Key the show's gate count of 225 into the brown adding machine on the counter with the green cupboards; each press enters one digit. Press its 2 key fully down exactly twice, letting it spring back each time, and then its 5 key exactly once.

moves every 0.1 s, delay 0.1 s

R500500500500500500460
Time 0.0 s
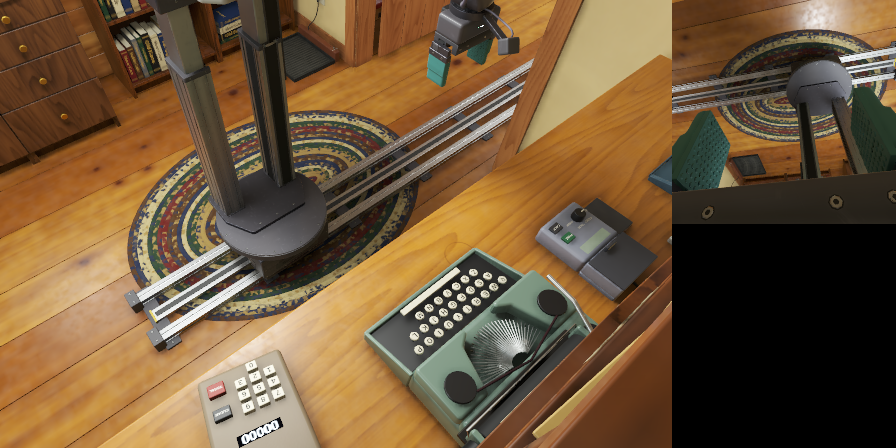C554 R556631431500600500421500438094e536582447

R496500494499500499460
R488500485497501498460
R479500474495502497500
R472499464493502496460
R468499458492502495460
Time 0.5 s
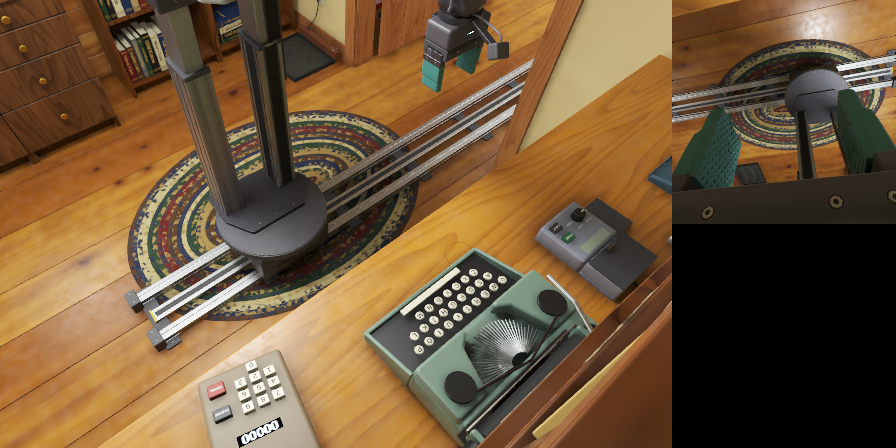C554 R548631422504600494420500440066e528582442

R466498457491502495460
R466497456491502495460
R466497456491502496460
R466496456491503496461
R466496457491503495500
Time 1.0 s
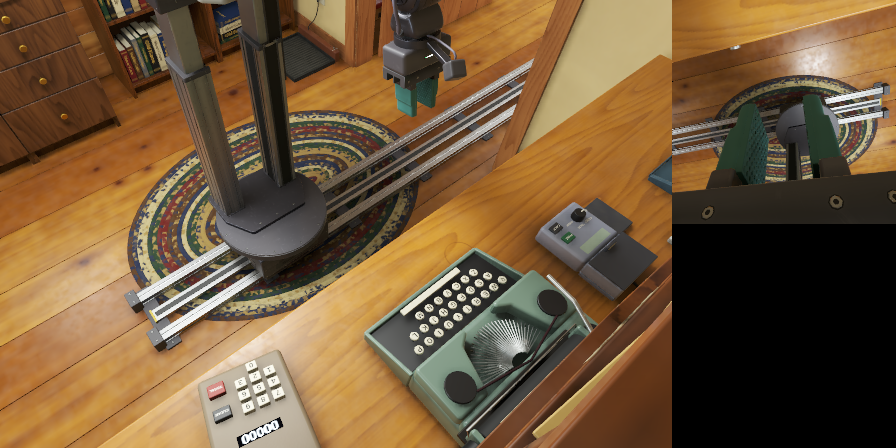C554 R533630402511598481418498443026e514582433

R466495457491502495500
R466495456491502495500
R466494456491502495500
R466494456491503495500
R466493457491503495500
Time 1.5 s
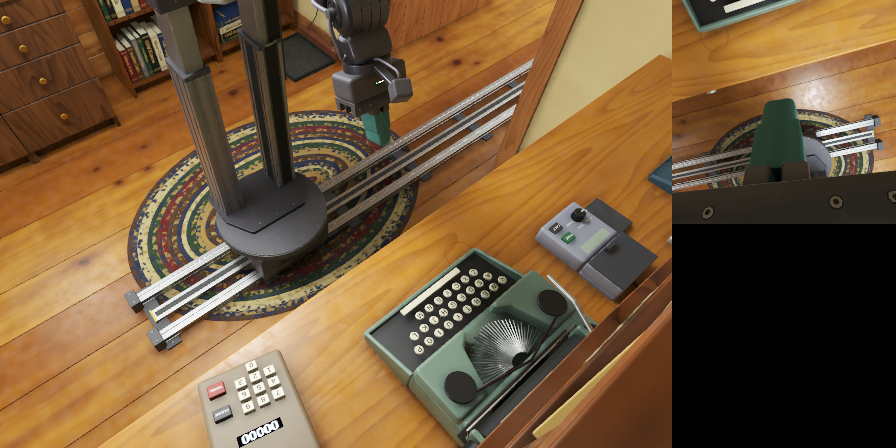C554 R516627380519592467416498446000e497582420

R467493456491503495500
R467492456491502495500
R467492456492502495500
R466490456492503495500
R466490457491503495500
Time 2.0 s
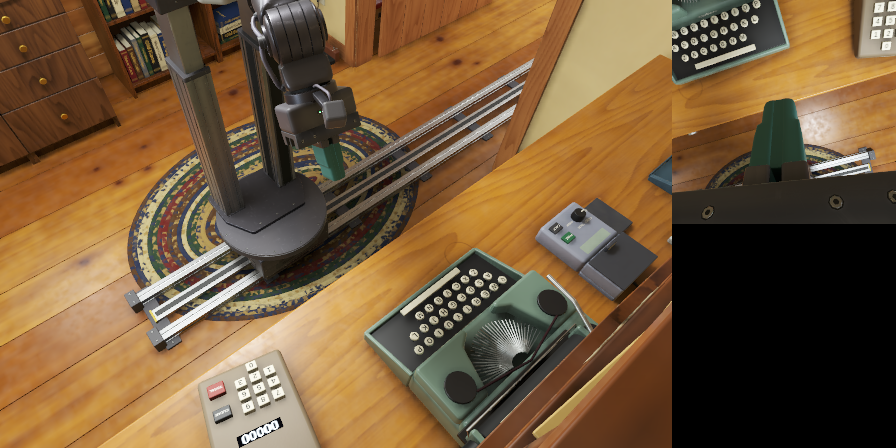C554 R499623358526585453413498450000e481582406

R466490456491503495500
R466490457491502495500
R466489456491502495500
R466488457491503496500
R466488457491503495500
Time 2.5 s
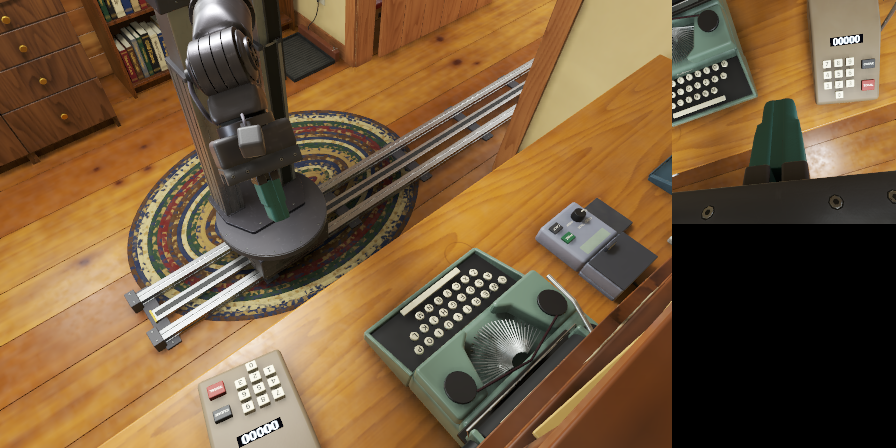C554 R479618334531573439411499454000e461582389

R466488457492502495500
R470489462493502496500
R475490469494502497500
R485493481495502498500
R493497492
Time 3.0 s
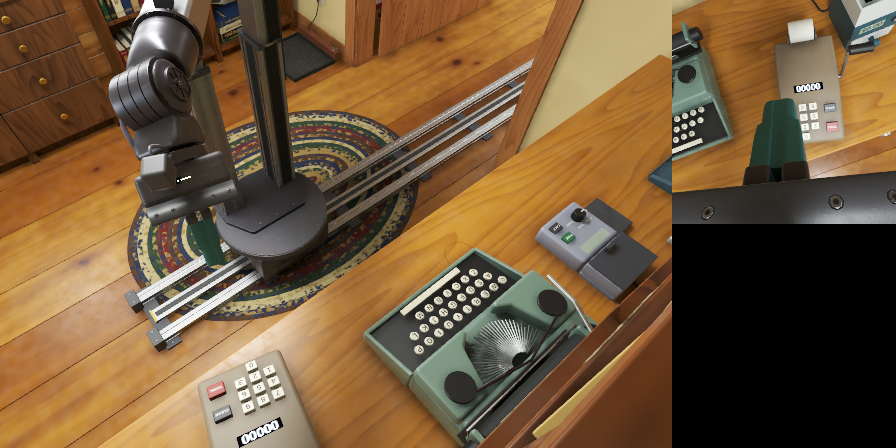C554 R466613317533564431410500457000e450582377

R499499498
hold
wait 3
R500503500
R500507500e499507500
R500511500e499511500
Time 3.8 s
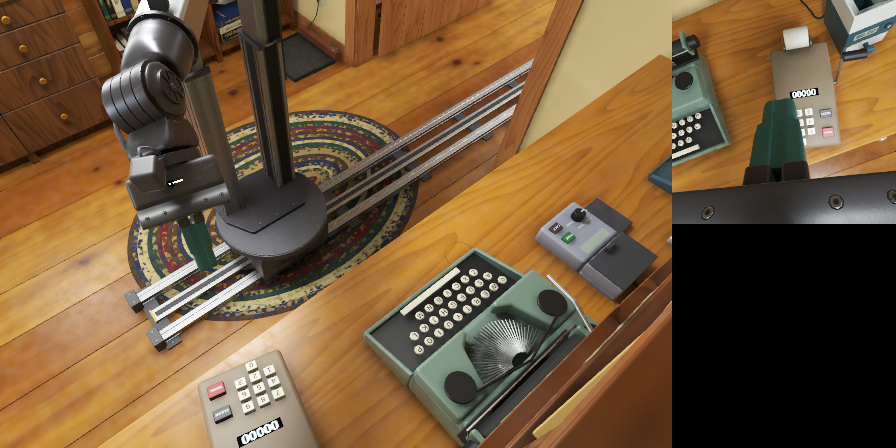C554 R465613316533563429409500458000e449582376

R500515500e499515499
R500520500e499519499
R500524500e500523499
R500527500e500524498
R500530500e500524497
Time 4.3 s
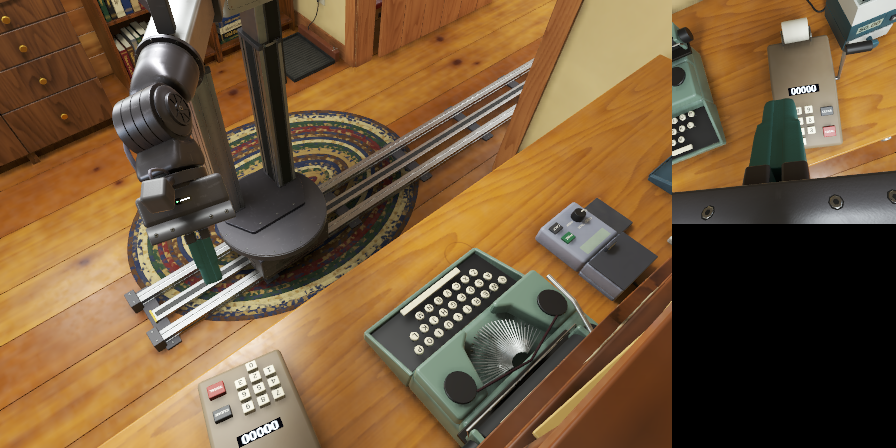C554 R465621316533563429409500458000e449591376

R500530500e500524497
R500529500499500499500e500523498
R500527500e500524499
R500527500e500523499
R500528500e500523499
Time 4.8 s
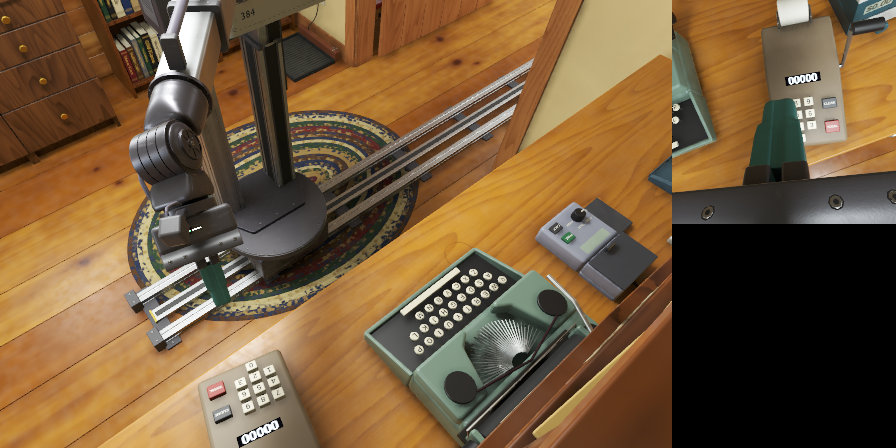C554 R465636316532564431409500458000e449606375

R500528500e500523499
R500527500e500523499
R500527500e500523499
R500527500e500523499
R500528500e500523499
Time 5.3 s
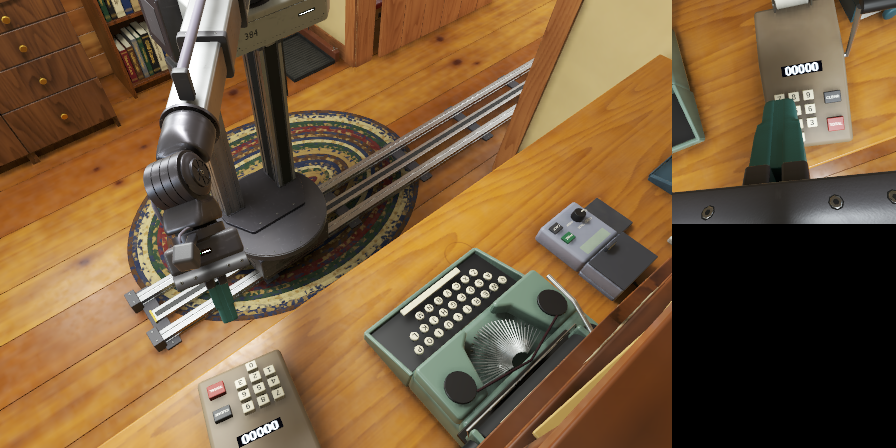C554 R465647316532565431409500458000e449616375

R500528500e500523499
R500528500e500524499
R500527500e500523500
R500526500e500523500
R500527500e500523499
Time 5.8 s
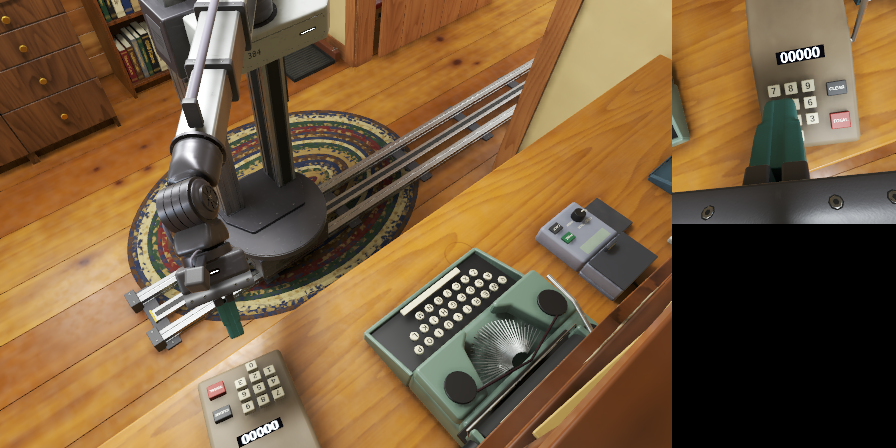C554 R465661316532564431409500458000e449631375

R500528500e500523499
R500528500e500523499
R500527500e500523499
R500527500e500524500
R500527500e500524499
